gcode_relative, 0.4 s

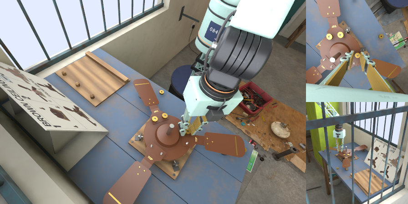R 896 200 96, -1 1 -100, -69 73 1, 27. Camera 1220 198 610, -53 -27 -81, -59 80 12

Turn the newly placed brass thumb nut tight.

G91 G1 X-15.9 Y-2.3 Z0.0 A0.0 B0.0 C-0.2 S26.0
